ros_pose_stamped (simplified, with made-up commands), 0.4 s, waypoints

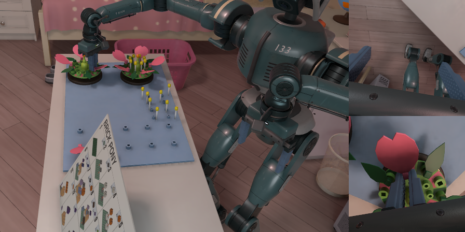R 403 -573 70, 0 0 -100, 95 31 0, 8. L 409 252 257, 0 0 -100, 0 -100 0, 110. Base. Camera 1037 584 858, -55 -57 -61, -77 63 10
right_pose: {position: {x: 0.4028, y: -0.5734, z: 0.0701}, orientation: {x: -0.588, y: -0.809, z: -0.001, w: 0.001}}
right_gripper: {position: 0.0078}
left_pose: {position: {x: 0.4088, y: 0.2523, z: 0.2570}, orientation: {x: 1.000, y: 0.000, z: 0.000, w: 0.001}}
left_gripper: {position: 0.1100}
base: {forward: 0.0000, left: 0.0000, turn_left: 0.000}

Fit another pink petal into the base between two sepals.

right_pose: {position: {x: 0.4029, y: -0.5733, z: 0.0572}, orientation: {x: -0.588, y: -0.809, z: 0.000, w: 0.002}}
right_gripper: {position: 0.0057}
left_pose: {position: {x: 0.4093, y: 0.2518, z: 0.2572}, orientation: {x: 1.000, y: 0.000, z: 0.000, w: 0.000}}
base: {forward: 0.0001, left: 0.0000, turn_left: 0.000}
